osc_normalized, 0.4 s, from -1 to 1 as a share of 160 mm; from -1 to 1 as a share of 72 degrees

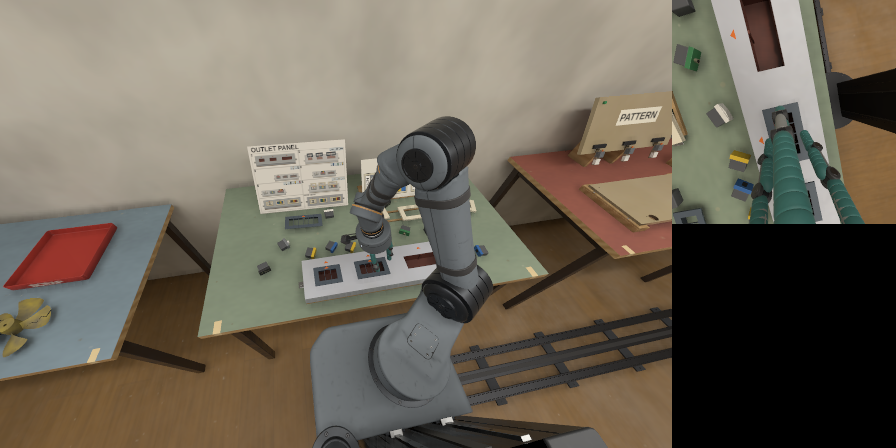R 379 -64 102, 0 -26 -97, -86 -49 13, 53. Base. Camera 14 156 799, 62 -11 -78, -17 -99 0

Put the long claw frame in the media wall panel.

[0.002, -0.001, 0.079, 0.000, 0.000, 0.000, 0.17, 0.000, 0.000, 0.000]
